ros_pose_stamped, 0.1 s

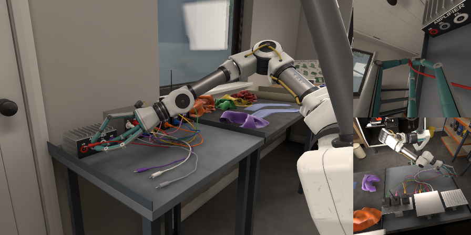R 723 168 84, 49 76 -43, -27 -33 -90, 5, tips 0 -17 199, 4 2 199, -5 3 199. Base. Camera 88 522 357, 64 -72 -26, -75 -66 0
pose: {position: {x: 0.7226, y: 0.1684, z: 0.0841}, orientation: {x: -0.804, y: 0.257, z: -0.140, w: 0.518}}
gripper: {position: 0.0054}
thumb: {thumb_x: 0.0000, thumb_y: -0.0172, thumb_z: 0.1989}
index: {index_x: 0.0040, index_y: 0.0025, index_z: 0.1989}
middle: {middle_x: -0.0048, middle_y: 0.0026, middle_z: 0.1993}
base: {forward: 0.0000, left: 0.0000, turn_left: 0.000}

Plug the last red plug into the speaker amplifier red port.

pose: {position: {x: 0.7408, y: 0.1617, z: 0.0887}, orientation: {x: -0.776, y: 0.319, z: -0.180, w: 0.513}}
gripper: {position: 0.0083}
thumb: {thumb_x: 0.0000, thumb_y: -0.0037, thumb_z: 0.1943}
index: {index_x: -0.0114, index_y: -0.0074, index_z: 0.1912}
middle: {middle_x: 0.0121, middle_y: -0.0084, middle_z: 0.1914}
base: {forward: 0.0000, left: 0.0001, turn_left: 0.000}
